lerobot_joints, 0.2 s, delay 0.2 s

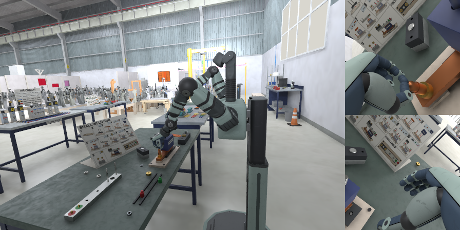R joints 163 10 30 121 19 -6 16, 479 -64 223, 0 24 -97, 100 0 0, 66, tips 13 0 104, 18 78 105, 4 79 106, -10 79 102. L joints 145 33 25 127 34 17 -14, 481 216 98, 1 0 -100, -100 1 -1, 0, tips 13 -35 90, 16 -42 91, 6 -38 52, -8 -36 47. Torso joints 719. Base. Camera 45 1199 518, 31 -93 -19, -95 -31 -6
{"right_j1.pos": 162.5, "right_j2.pos": 10.1, "right_j3.pos": 30.1, "right_j4.pos": 121.3, "right_j5.pos": 19.3, "right_j6.pos": -6.3, "right_j7.pos": 16.1, "right_grip.pos": 82, "right_thumb_x.pos": 12.7, "right_thumb_y.pos": 0.0, "right_thumb_z.pos": 104.4, "right_index_x.pos": 17.7, "right_index_y.pos": 78.3, "right_index_z.pos": 105.3, "right_middle_x.pos": 3.6, "right_middle_y.pos": 78.7, "right_middle_z.pos": 105.6, "right_ring_x.pos": -10.4, "right_ring_y.pos": 78.6, "right_ring_z.pos": 102.1, "left_j1.pos": 144.7, "left_j2.pos": 32.9, "left_j3.pos": 24.6, "left_j4.pos": 127.2, "left_j5.pos": 34.1, "left_j6.pos": 16.5, "left_j7.pos": -14.1, "left_grip.pos": 0, "left_thumb_x.pos": 13.2, "left_thumb_y.pos": -35.2, "left_thumb_z.pos": 90.1, "left_index_x.pos": 16.4, "left_index_y.pos": -42.0, "left_index_z.pos": 91.2, "left_middle_x.pos": 5.5, "left_middle_y.pos": -38.2, "left_middle_z.pos": 52.5, "left_ring_x.pos": -8.5, "left_ring_y.pos": -36.2, "left_ring_z.pos": 47.0, "t1.pos": 718.8, "forward.pos": 0.0, "left.pos": 0.0, "turn_left.pos": 0.0}

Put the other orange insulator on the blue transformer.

{"right_j1.pos": 162.7, "right_j2.pos": 10.2, "right_j3.pos": 30.2, "right_j4.pos": 121.5, "right_j5.pos": 19.3, "right_j6.pos": -6.2, "right_j7.pos": 16.2, "right_grip.pos": 81, "right_thumb_x.pos": 12.8, "right_thumb_y.pos": 0.3, "right_thumb_z.pos": 104.4, "right_index_x.pos": 17.7, "right_index_y.pos": 78.8, "right_index_z.pos": 105.4, "right_middle_x.pos": 3.6, "right_middle_y.pos": 79.3, "right_middle_z.pos": 105.8, "right_ring_x.pos": -10.4, "right_ring_y.pos": 78.4, "right_ring_z.pos": 102.1, "left_j1.pos": 146.8, "left_j2.pos": 33.1, "left_j3.pos": 24.8, "left_j4.pos": 127.6, "left_j5.pos": 34.9, "left_j6.pos": 14.7, "left_j7.pos": -13.8, "left_grip.pos": 0, "left_thumb_x.pos": 19.2, "left_thumb_y.pos": -56.2, "left_thumb_z.pos": 74.1, "left_index_x.pos": 21.4, "left_index_y.pos": -23.0, "left_index_z.pos": 74.2, "left_middle_x.pos": 5.5, "left_middle_y.pos": -38.2, "left_middle_z.pos": 52.4, "left_ring_x.pos": -8.4, "left_ring_y.pos": -36.2, "left_ring_z.pos": 46.9, "t1.pos": 719.3, "forward.pos": 0.1, "left.pos": 0.2, "turn_left.pos": 0.0}
